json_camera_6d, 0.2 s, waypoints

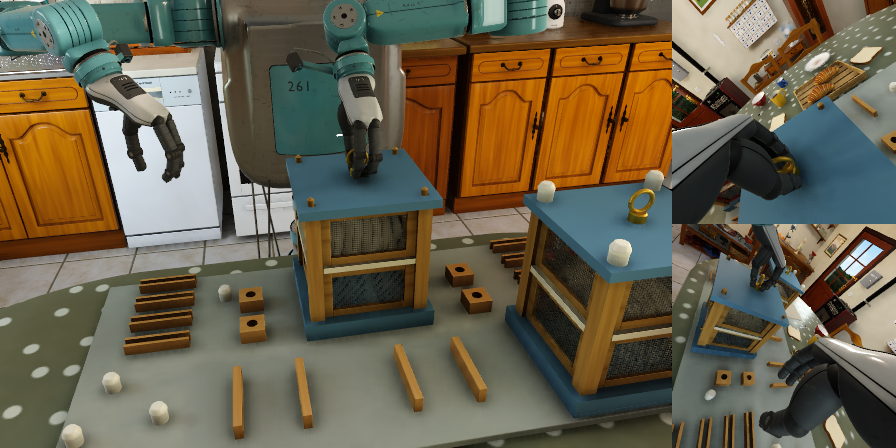R -269 -86 811, 3 88 48, 86 22 -45, 50, tips 15 14 124, 21 79 125, 4 79 125. L 32 -90 852, -3 89 45, -35 -43 83, 13, tips 15 -32 125, 21 -61 126, 4 -60 125. Base. Camera 591, -3 -88 -48
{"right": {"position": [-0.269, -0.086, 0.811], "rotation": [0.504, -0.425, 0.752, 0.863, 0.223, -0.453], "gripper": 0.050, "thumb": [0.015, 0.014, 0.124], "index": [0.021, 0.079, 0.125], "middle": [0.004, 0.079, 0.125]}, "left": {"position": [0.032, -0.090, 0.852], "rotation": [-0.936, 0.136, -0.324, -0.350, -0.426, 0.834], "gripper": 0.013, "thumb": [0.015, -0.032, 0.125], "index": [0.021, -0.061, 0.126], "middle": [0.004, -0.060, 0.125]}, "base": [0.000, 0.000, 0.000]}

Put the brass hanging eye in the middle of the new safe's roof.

{"right": {"position": [-0.268, -0.085, 0.811], "rotation": [0.504, -0.426, 0.751, 0.863, 0.223, -0.453], "gripper": 0.050, "thumb": [0.015, 0.014, 0.125], "index": [0.021, 0.079, 0.125], "middle": [0.004, 0.079, 0.125]}, "left": {"position": [0.032, -0.089, 0.853], "rotation": [-0.995, -0.080, 0.060, 0.091, -0.469, 0.878], "gripper": 0.001, "thumb": [0.016, -0.047, 0.120], "index": [0.021, -0.050, 0.123], "middle": [0.005, -0.056, 0.124]}, "base": [0.000, 0.000, 0.000]}
